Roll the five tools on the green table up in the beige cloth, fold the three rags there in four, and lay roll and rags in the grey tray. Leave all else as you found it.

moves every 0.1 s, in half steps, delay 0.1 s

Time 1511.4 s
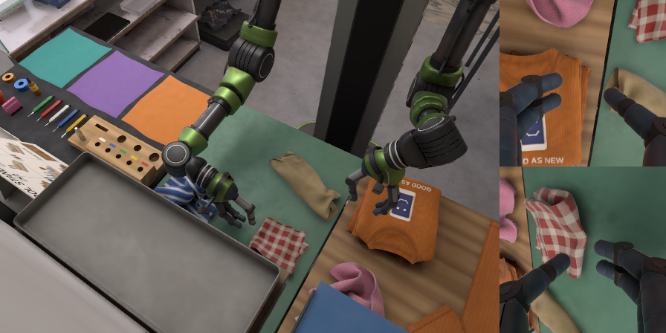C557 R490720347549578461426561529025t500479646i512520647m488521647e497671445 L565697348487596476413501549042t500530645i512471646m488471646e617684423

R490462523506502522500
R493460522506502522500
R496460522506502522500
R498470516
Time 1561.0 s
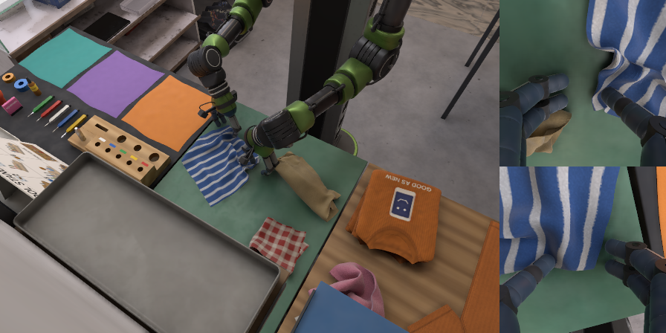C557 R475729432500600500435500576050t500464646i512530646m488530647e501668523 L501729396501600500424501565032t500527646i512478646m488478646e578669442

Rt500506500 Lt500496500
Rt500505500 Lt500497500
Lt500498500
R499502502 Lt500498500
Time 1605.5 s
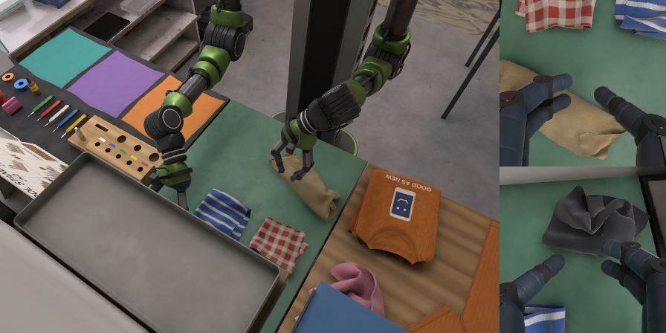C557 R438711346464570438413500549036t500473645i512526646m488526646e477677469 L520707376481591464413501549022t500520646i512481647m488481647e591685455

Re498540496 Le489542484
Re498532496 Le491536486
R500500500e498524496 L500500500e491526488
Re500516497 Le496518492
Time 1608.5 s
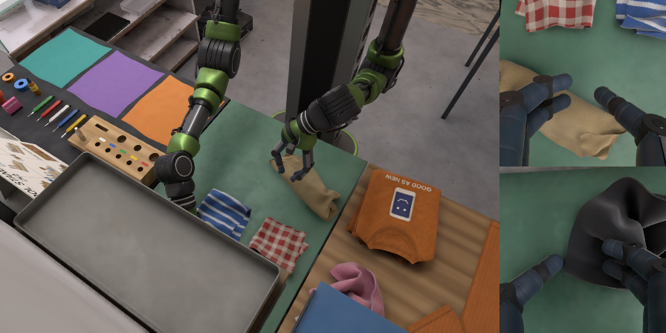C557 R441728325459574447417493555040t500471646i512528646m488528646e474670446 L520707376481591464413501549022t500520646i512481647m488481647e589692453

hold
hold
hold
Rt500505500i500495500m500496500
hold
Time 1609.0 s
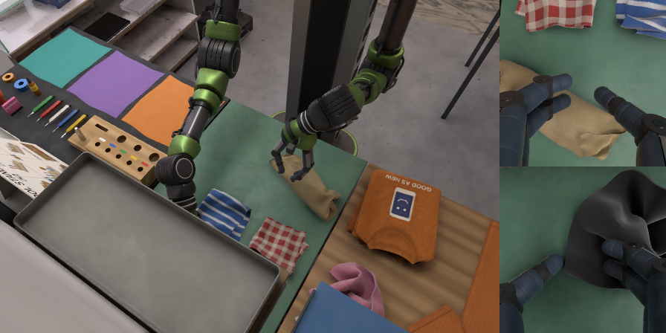C557 R441728325459574447416492554040t500471646i512528646m488528646e474670446 L520707376481591464413501549022t500520646i512481647m488481647e589692453

Rt500505500
Rt500505500i500495500m500495500
Rt500505500i500495500
Rt500505500m500495500
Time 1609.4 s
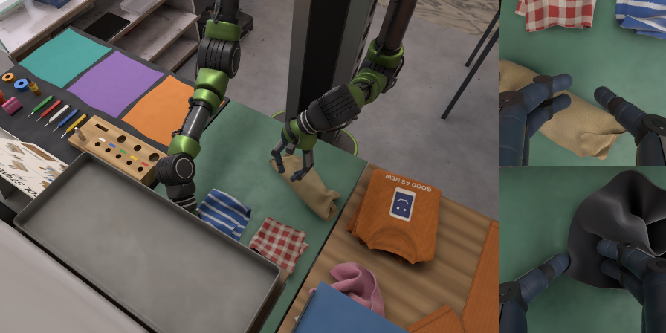C557 R441728326458574447417492554028t500478645i512521646m488525647e474670446 L520707376481591464413501549022t500520646i512481647m488481647e589692453

Rt500505500i500495500m500495500
Rt500505500i500495500m500495500
R502502501t500505500i500495500m500495500
Rt500505500i500495500m500495500
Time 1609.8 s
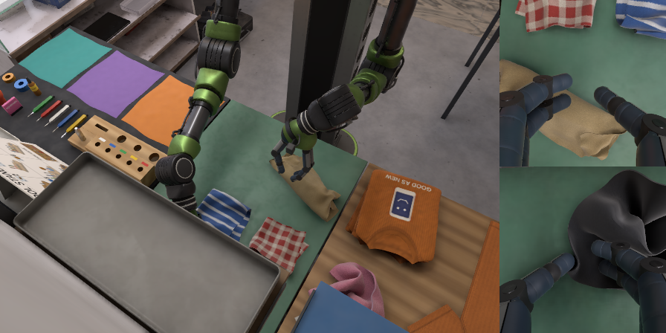C557 R441728325458574447417492555018t500484646i512516647m488523647e474670446 L520707376481591464413501549022t500520646i512481647m488481647e589692453

Rt500505500i500495500m500494500
Rt500505500i500495500
Rt500505500i500495500m500494500
R502502501498500499500t500505500i500495500m500494499
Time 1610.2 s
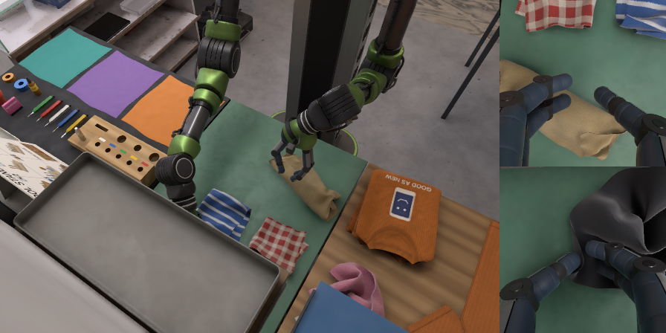C557 R441728325458574447417492555008t500490646i512510647m488520647e474670446 L520707376481591464413501549022t500520646i512481647m488481647e589692453

Rt500505500i500495500m500493499
Rt500505500i500495500m500493499
Rt500505500i500495500
Rt500505500i500494500m500495500
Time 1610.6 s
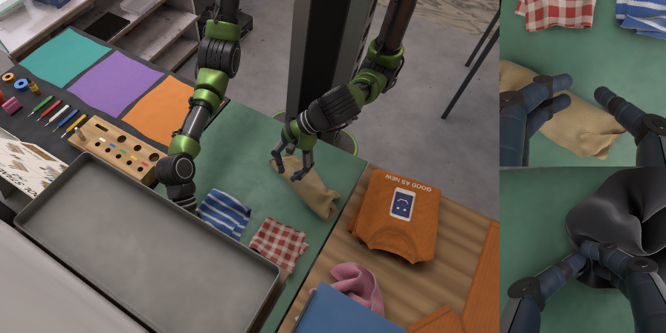C557 R441728325458573446417493555000t500495646i512506647m488516647e474670446 L520707376481591464413501549022t500520646i512481647m488481647e589692453

Rm500495500
Rm500495500
Rm500494500
Rm500493499
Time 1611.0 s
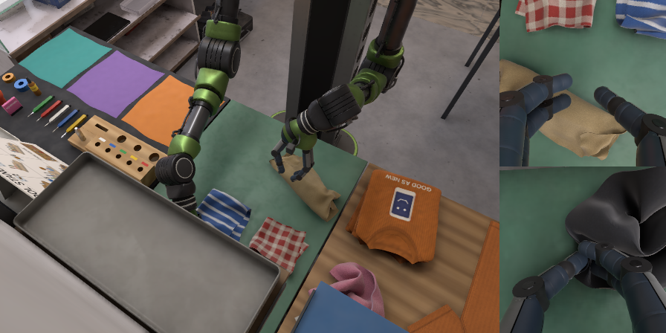C557 R441728325458573446417493555000t500496647i512504648m488513647e474670446 L520707376481591464413501549022t500520646i512481647m488481647e589692453

Rm500493499
Rm500493499
Rm500493499
Rm500493499
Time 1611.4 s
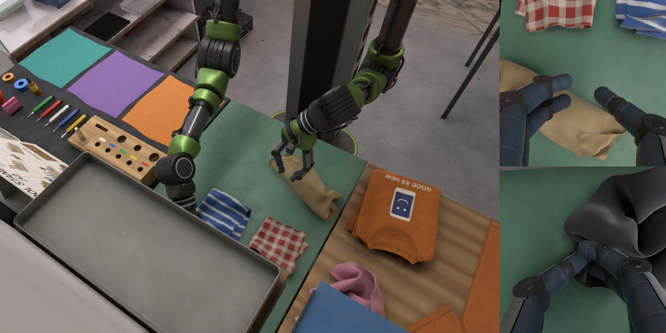C557 R441728325458573446417493555000t500496647i512504648m488511648e474670446 L520707376481591464413501549022t500520646i512481647m488481647e589692453

Rm500492499
hold
Rm500491498
Rt500506497i500494497m500494497
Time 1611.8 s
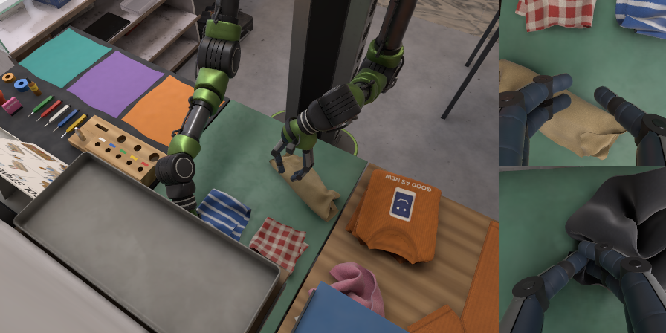C557 R441728325458573446417493555000t500495647i512504648m488509648e474670446 L520707376481591464413501549022t500520646i512481647m488481647e589692453

Rt500512494i500490495m500490495
Rt500517490i500486493m500486493
Rt500518490i500485493m500484493
hold
hold
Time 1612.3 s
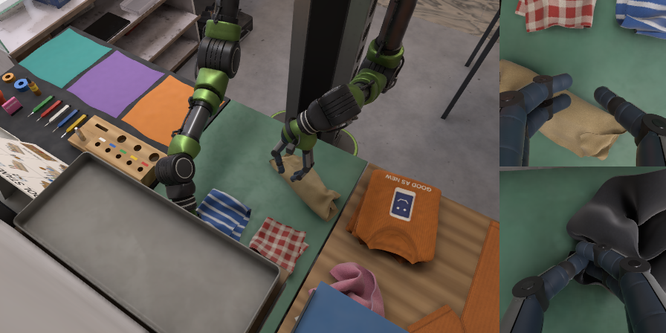C557 R441728325458573446417493555000t500497646i512501647m488509647e474670446 L520707376481591464413501549022t500520646i512481647m488481647e589692453

R505504504
R506504502
hold
hold
hold
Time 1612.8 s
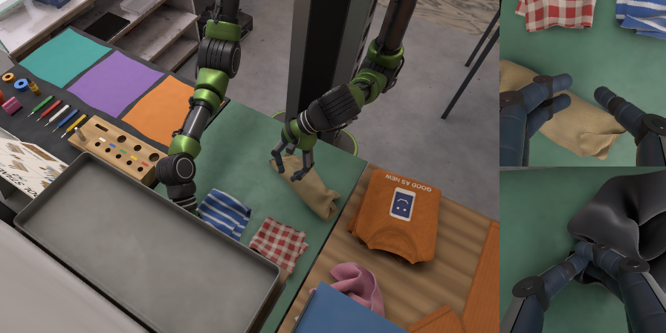C557 R442728325458573446417493555000t500497646i512501647m488509647e474670446 L520707376481591464413501549022t500520646i512481647m488481647e589692453

R504504501
hold
hold
R504504501
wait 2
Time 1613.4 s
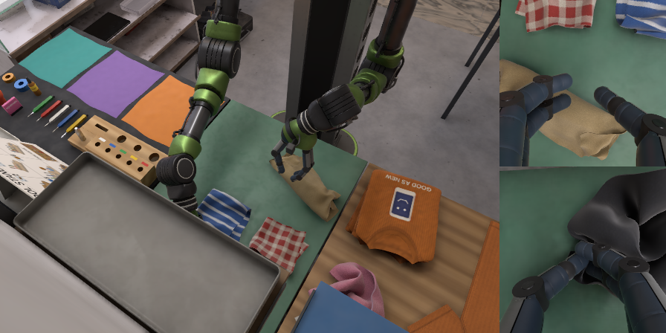C557 R442728325458573446417493555000t500497646i512501647m488509647e475670446 L520707376481591464413501549022t500520646i512481647m488481647e589692453

hold
R504504501
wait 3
R502496507
R502486511498498499500
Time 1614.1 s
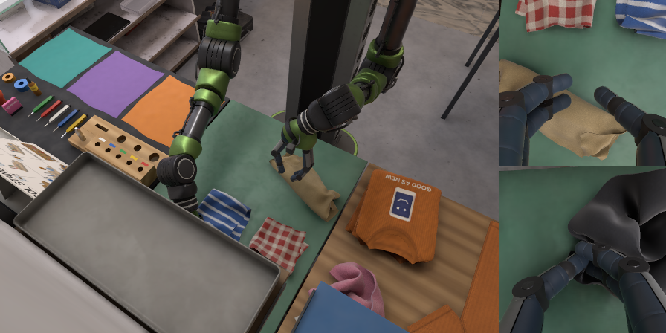C557 R442728325458573446417493555000t500497646i512501647m488509647e475670446 L520707376481591464413501549022t500520646i512481647m488481647e589692453

R499476514
R498468513496498499500t500512494i500491496m500488496
R498466513496498499500t500509496i500494497m500491497
R499468514496498499500
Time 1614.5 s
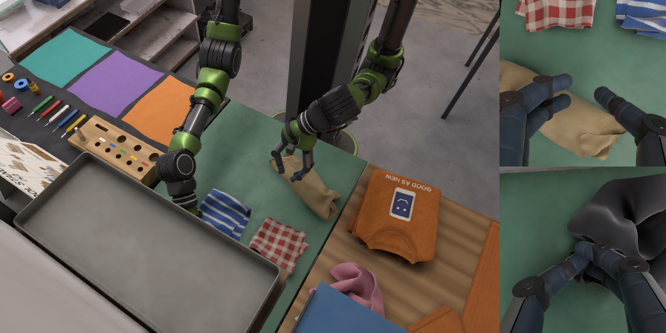C557 R442724326459573445416494554000t500497646i512501647m488509648e475673450 L520707376481591464413501549022t500520646i512481647m488481647e589692453

R498470513496498499500i500493497
R499470512
R498480509497500500500
hold
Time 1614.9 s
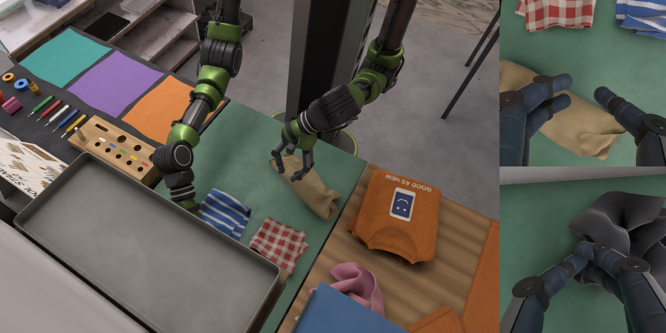C557 R442719328461572443415496553000t500496646i512502648m488509648e475675452 L520707376481591464413501549022t500520646i512481647m488481647e589692453

hold
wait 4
R499496502
hold
hold
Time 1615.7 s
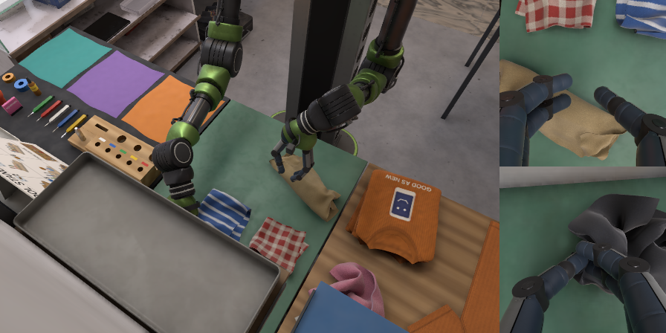C557 R442719329460571443415496553000t500496646i512502648m488509648e475675453 L520707376481591464413501549022t500520646i512481647m488481647e589692453

R499486512499498502500
R495474524497498500500
R493466532
R491464536497500500500
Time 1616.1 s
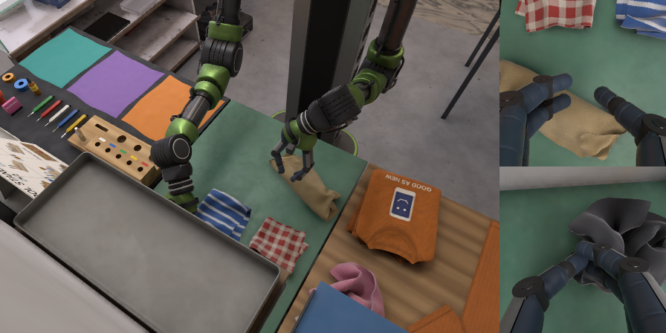C557 R441715331460571442415496553000t500496646i512502648m488509648e475677456 L520707376481591464413501549022t500520646i512481647m488481647e589692453

R492464534497500500500
R491468536497498500500
R491468536497498500500
R489470537497498500500
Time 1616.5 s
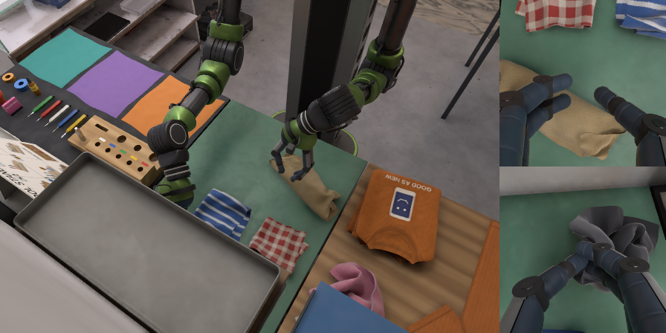C557 R439710337461570440415497552000t500496646i512502648m488509648e476680461 L520707376481591464413501549022t500520646i512481647m488481647e589692453

R492470537
R491472538
R489472537498500499500
R488474539
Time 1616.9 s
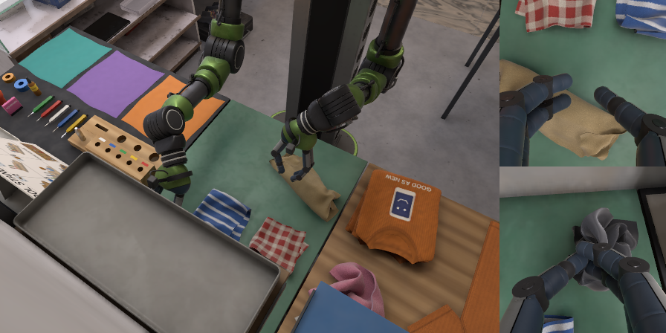C557 R438705344461569439414497552000t500496646i512502648m488509648e476682465 L520707376481591464413501549022t500520646i512481647m488481647e589692453

R490474540498498499500
R490476540
R489476542498498499500
R490476540
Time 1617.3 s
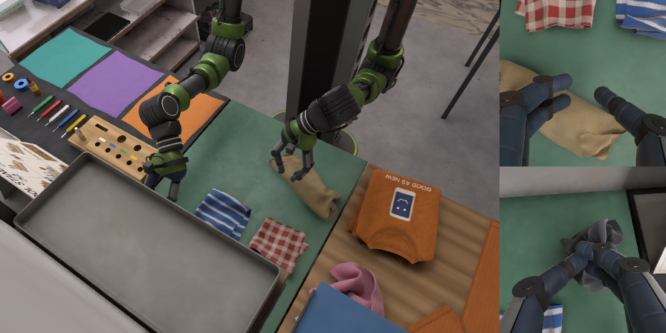C557 R436701349462569438414498551000t500496646i512502648m488509648e476684469 L520707376481591464413501549022t500520646i512481647m488481647e589692453

R489478542500498497500
R490480540
R493486530
hold
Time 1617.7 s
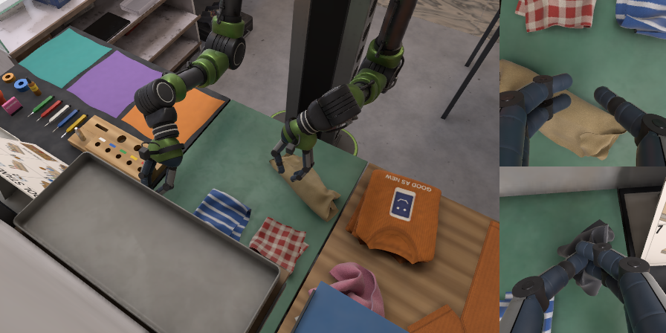C557 R434697357464569438413500550000t500496646i512502648m488509648e476686473 L520707376481591464413501549022t500520646i512481647m488481647e589692453

hold
hold
hold
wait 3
R506488515
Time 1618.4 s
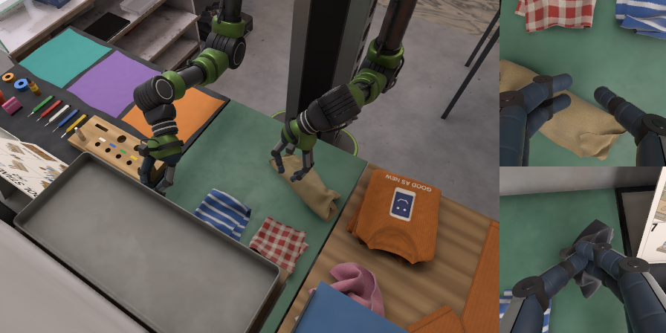C557 R434697357464569438413499550000t500496646i512502648m488509648e476686474 L520707376481591464413501549022t500520646i512481647m488481647e589692453

R512478527503500500500
R518470539504500498500
R518470539505500496500
R513480530
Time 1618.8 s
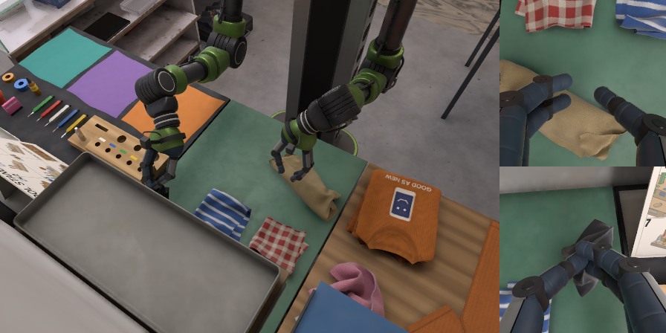C557 R436693362464571439413499550000t500496646i512502648m488509648e477687476 L520707376481591464413501549022t500520646i512481647m488481647e589692453

hold
hold
hold
hold
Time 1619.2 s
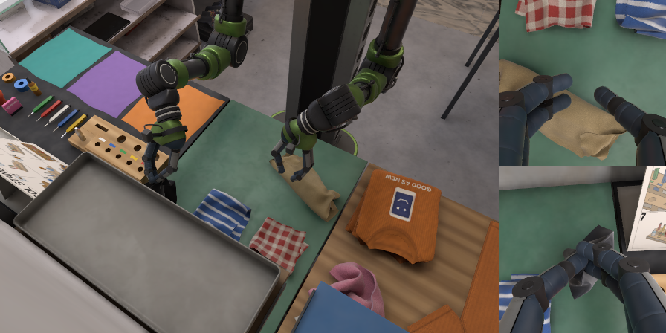C557 R437692364465572440413500550000t500496646i512502648m488509648e477687477 L520707376481591464413501549022t500520646i512481647m488481647e589692452

R502496501 L502498501
R502490501e500492497 L502490501e498492499
R502478501e500478497 L502478501e498480499
R502462501e498462499 L502462501e500462500
R500446503e498450496 L500446503e498452499
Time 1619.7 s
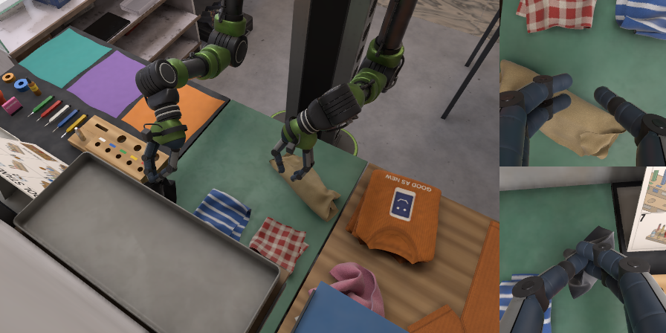C557 R437690364465572440413500550000t500496646i512502648m488509648e477684477 L520705376481591464413501549022t500520646i512481647m488481647e589690452

R500432503e496444495 L500434503e496448495
R500436503e496444495 L500436503e496448495
R502442501e498446496 L502442501e498448496
R502446501e500446497 L502446501e498448499
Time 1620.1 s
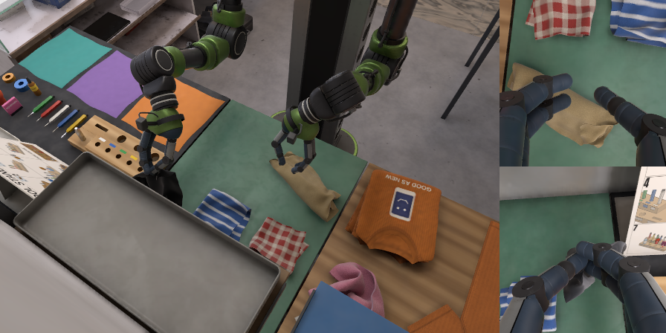C557 R437680364465571440413500550000t500496646i512502648m488509648e477675476 L520694376481591464413501549022t500520646i512481647m488481647e589681452

R502446501e500446497 L500446500e498448499
R500448503e498446499 L500448500e500448500
R500448503e498448499 L500448503e500448500
R500448503e498448499 L500448503e500448500
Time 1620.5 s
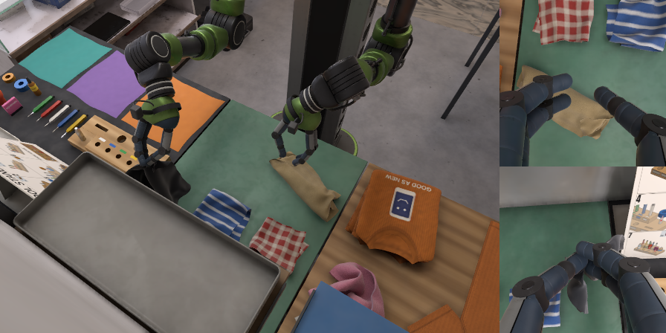C557 R437672364465571440413500550000t500496646i512502648m488509648e477668476 L520686376481591464413501549022t500520646i512481647m488481647e589674452

R502446501e500448497 L500446503e500448500
R502450501e498448499 L502450501e500448500
R502460501e502450501 L502460501e502448504
R502474501e500464503 L502476501e504464505
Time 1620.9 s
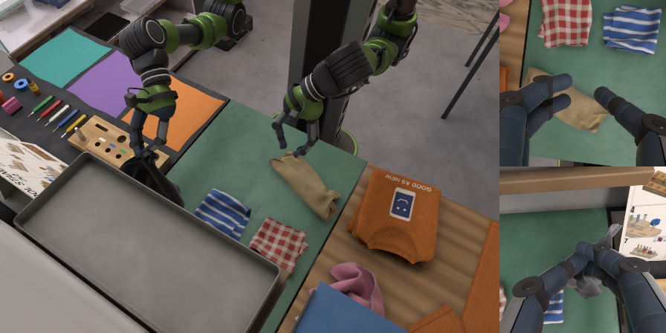C557 R437662364465571440413500550000t500496646i512502648m488509648e477657476 L520676376481591464413501549022t500520646i512481647m488481647e589662452

hold
hold
hold
hold
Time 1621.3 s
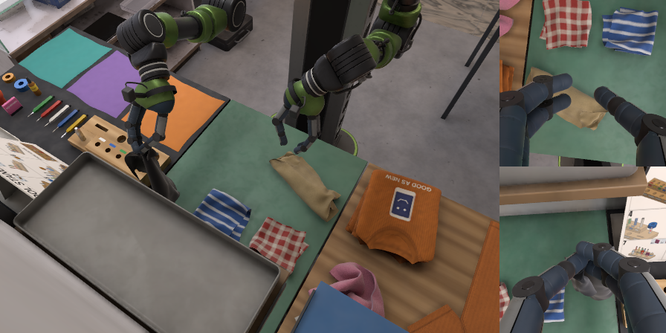C557 R437660364465572440413500550000t500496646i512502648m488509648e477655477 L520675376481591464413501549022t500520646i512481647m488481647e589660453

hold
R511494521504500498500
R522490537507500498500
R531488551511500496500
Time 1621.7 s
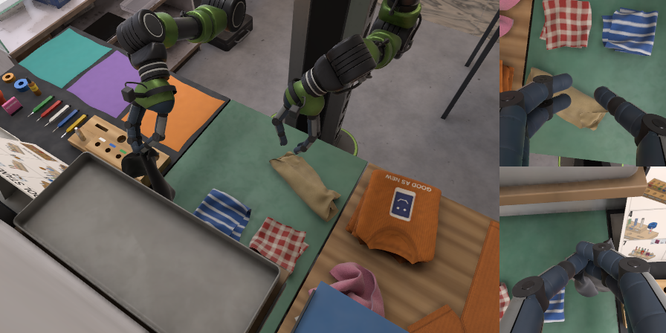C557 R437659365465572440413500550000t500496646i512502648m488509648e478655478 L520675376481591464413501549022t500520646i512481647m488481647e589660453

R532488554511500496500
R532488554510498493500
R533488553510498493500
R533488553510500493500
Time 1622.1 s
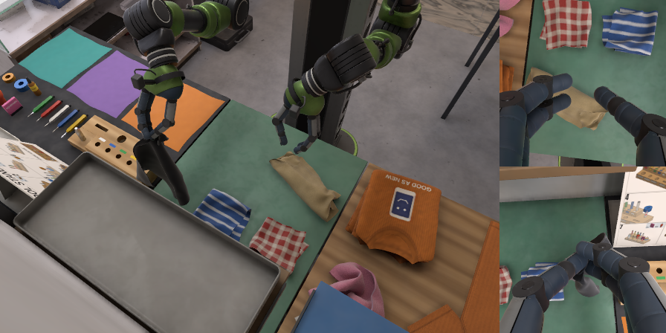C557 R443658375468577445413499549000t500496646i512502648m488509648e480657482 L520674376481591464413501549022t500520646i512481647m488481647e589660452

R530488550511500496500
R521492536
R513496520504500498500
hold
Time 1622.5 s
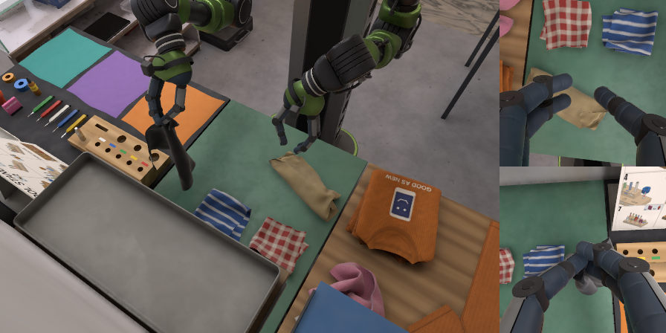C557 R447656382470580449413499549000t500496646i512502648m488509648e482657484 L520674376481591464413501549022t500520646i512481647m488481647e589660452

hold
hold
hold
hold
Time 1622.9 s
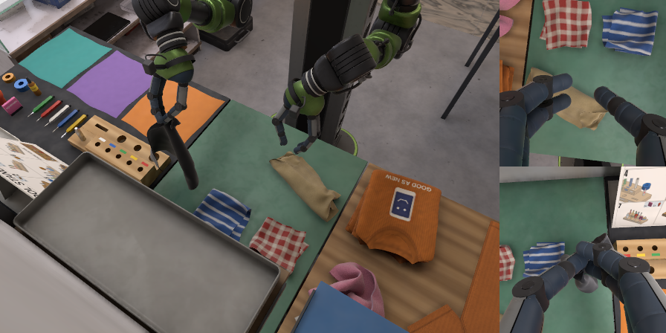C557 R448656382470581449413499549000t500496646i512502648m488509648e482657485 L520674376481591464413501549022t500520646i512481647m488481647e589660452

hold
hold
hold
hold
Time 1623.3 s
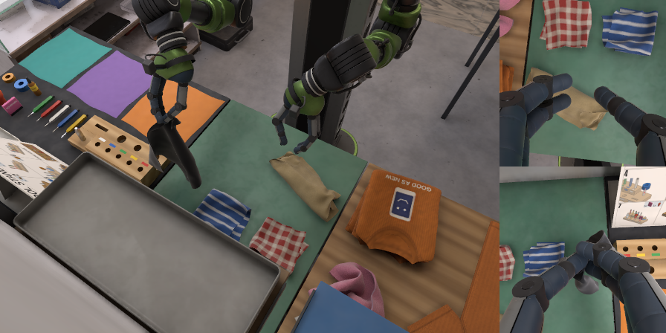C557 R448656382470581449413499549000t500496646i512502648m488509648e482657485 L520674376481591464413501549022t500520646i512481647m488481647e589660452

hold
hold
hold
R500498503
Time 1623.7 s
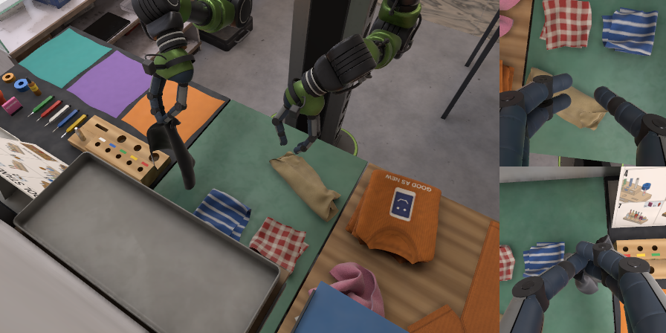C557 R448656382470581449413499549000t500496646i512502648m488509648e482657485 L520674376481591464413501549022t500520646i512481647m488481647e589660452

hold
hold
hold
hold
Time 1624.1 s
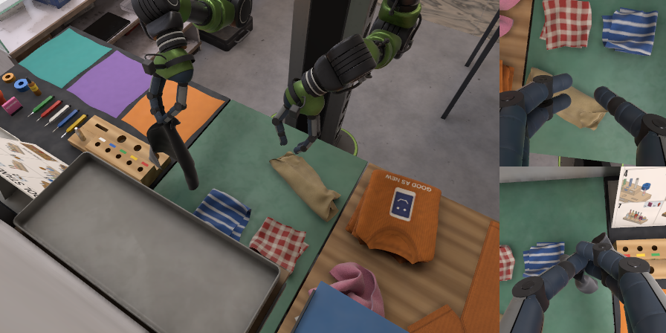C557 R448656382470581449413499549000t500496646i512502648m488509648e482657485 L520674376481591464413501549022t500520646i512481647m488481647e589660452

hold
hold
hold
hold
